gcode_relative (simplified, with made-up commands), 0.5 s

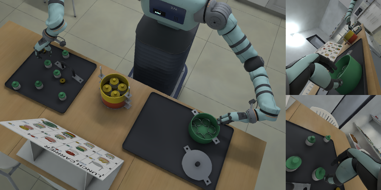R 554 -462 79, 0 0 -100, 73 -68 0, 17, tips 13 19 105, 13 60 106, 6 37 62. L 508 441 73, 27 -43 -86, -46 73 -51, 27, tips 13 -20 104, 18 -59 105, 4 -59 105. Base. Camera 1118 222 1125, -48 -13 -87, -40 91 8

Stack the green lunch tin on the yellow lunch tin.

T1 G91 G1 X0.0 Y0.0 Z0.0 A0.0 B0.0 C0.0 S17.4
T2 G91 G1 X1.2 Y0.5 Z-38.7 A0.0 B0.0 C0.0 S17.5
T2 M100 (thumb) -0.1 -5.2 0.0
T2 M100 (index) 0.0 4.1 0.0
T2 M100 (middle) 0.0 4.1 0.0
